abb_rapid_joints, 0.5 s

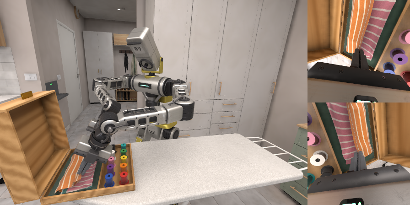R joints 92 -8 -104 67 66 -81 25, 539 73 940, 50 -16 -85, 69 -52 50, 2. L joints 82 38 -87 69 93 -58 -100, 625 186 940, 35 -35 -87, -69 53 -50, 2. Torso joints 420. Base. Camera 789 643 1310, -74 -62 -26, -64 77 2
T_ROB_R: MoveAbsJ [91.8,-8.4,-104.3,67.2,65.5,-80.5,25.4], vmax, fine, tool0;
T_ROB_R: g_MoveTo 1.7;
T_ROB_L: MoveAbsJ [82.0,37.8,-86.5,68.6,93.0,-57.5,-100.4], vmax, fine, tool0;
T_ROB_L: g_MoveTo 1.7;
Set_torso [420.4];
Set_base [0.0,0.0,0.0];

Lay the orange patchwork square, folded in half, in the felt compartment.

T_ROB_R: MoveAbsJ [89.9,-9.3,-104.7,67.1,64.8,-79.9,26.8], vmax, fine, tool0;
T_ROB_R: g_MoveTo 0.0;
T_ROB_L: MoveAbsJ [80.4,39.5,-86.9,70.5,92.2,-56.8,-100.1], vmax, fine, tool0;
T_ROB_L: g_MoveTo 0.0;
